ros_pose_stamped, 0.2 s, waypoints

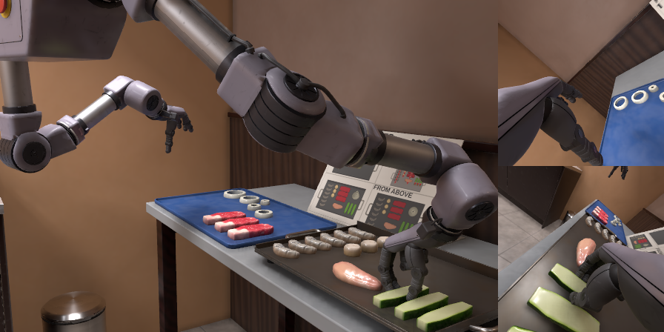R 352 -556 893, 0 0 -100, 30 95 0, 25, tips 16 26 125, 22 67 125, 5 67 125, -12 42 57, -28 39 52. L 514 236 1088, 39 28 -88, -86 -23 -45, 96, tips 15 12 123, 26 -105 124, 5 -106 125, -16 -106 122, -40 -102 103. Base. Camera -442 -893 1261, 74 65 -17, 66 -75 0
right_pose: {position: {x: 0.3516, y: -0.5559, z: 0.8932}, orientation: {x: 0.151, y: 0.989, z: 0.001, w: 0.001}}
right_gripper: {position: 0.0255}
right_thumb: {thumb_x: 0.0158, thumb_y: 0.0262, thumb_z: 0.1247}
right_index: {index_x: 0.0222, index_y: 0.0668, index_z: 0.1254}
right_middle: {middle_x: 0.0050, middle_y: 0.0666, middle_z: 0.1252}
right_ring: {ring_x: -0.0117, ring_y: 0.0425, ring_z: 0.0571}
right_little: {little_x: -0.0275, little_y: 0.0392, little_z: 0.0522}
left_pose: {position: {x: 0.5136, y: 0.2362, z: 1.0879}, orientation: {x: -0.780, y: 0.575, z: -0.076, w: 0.235}}
left_gripper: {position: 0.0960}
left_thumb: {thumb_x: 0.0150, thumb_y: 0.0120, thumb_z: 0.1231}
left_index: {index_x: 0.0259, index_y: -0.1054, index_z: 0.1244}
left_middle: {middle_x: 0.0050, middle_y: -0.1062, middle_z: 0.1253}
left_ring: {ring_x: -0.0161, ring_y: -0.1063, ring_z: 0.1217}
left_little: {little_x: -0.0397, little_y: -0.1020, little_z: 0.1032}
base: {forward: 0.0000, left: 0.0000, turn_left: 0.000}

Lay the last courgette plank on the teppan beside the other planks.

right_pose: {position: {x: 0.3517, y: -0.5560, z: 0.9224}, orientation: {x: 0.151, y: 0.988, z: 0.000, w: 0.001}}
right_gripper: {position: 0.0310}
right_thumb: {thumb_x: 0.0157, thumb_y: 0.0237, thumb_z: 0.1247}
right_index: {index_x: 0.0223, index_y: 0.0702, index_z: 0.1254}
right_middle: {middle_x: 0.0050, middle_y: 0.0689, middle_z: 0.1252}
right_ring: {ring_x: -0.0115, ring_y: 0.0417, ring_z: 0.0575}
right_little: {little_x: -0.0271, little_y: 0.0385, little_z: 0.0530}
left_pose: {position: {x: 0.5135, y: 0.2366, z: 1.0884}, orientation: {x: -0.779, y: 0.577, z: -0.076, w: 0.232}}
base: {forward: 0.0001, left: 0.0001, turn_left: 0.000}
